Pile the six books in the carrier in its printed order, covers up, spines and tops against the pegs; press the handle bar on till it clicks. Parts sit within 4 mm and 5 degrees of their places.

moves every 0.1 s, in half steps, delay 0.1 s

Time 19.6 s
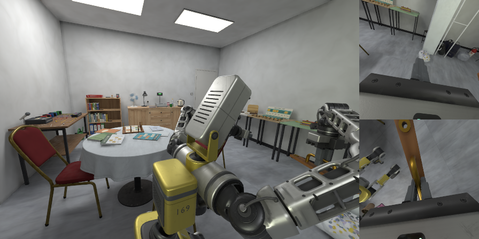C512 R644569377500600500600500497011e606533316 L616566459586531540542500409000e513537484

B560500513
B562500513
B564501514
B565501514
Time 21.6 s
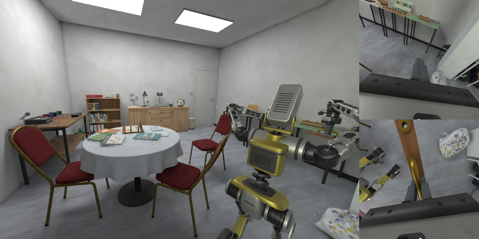C512 R770569489500600500598500521011e747533420 L724566563575531559562500421000e617537562

B569501515
B568501515
B566501515
B564501514
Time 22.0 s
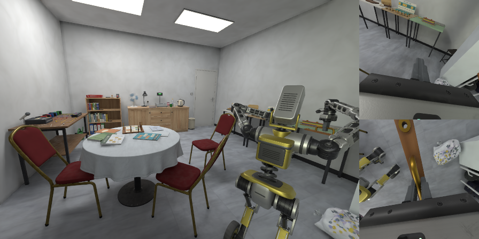C512 R791569515500600500597500525011e771533444 L742566586572531562566500424000e636537580

B562500513
B560500513
B558501513
B555501512
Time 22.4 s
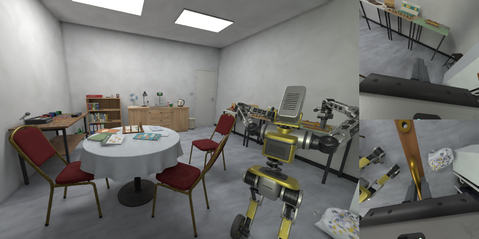C512 R810569538500600500596500529011e793533467 L757566607569531565569500427000e652537597

B552501511
B549500511
B547500510
B544500509
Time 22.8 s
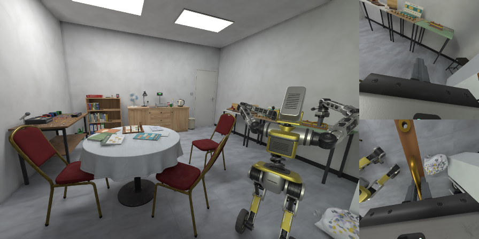C512 R824569558500600500595500533011e810533488 L769566626567531567571500430000e665537613

B540501509
B537501508
B533500507
B530500507
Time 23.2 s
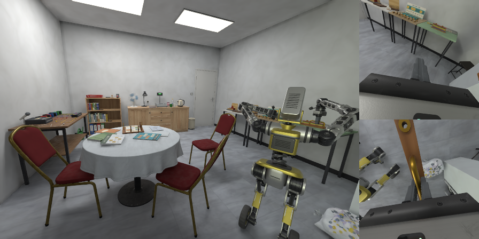C512 R834569574500600500594500535011e823533504 L778566640565531569573500432000e674537625

B526500506
B523500505
B519500504
B515500503
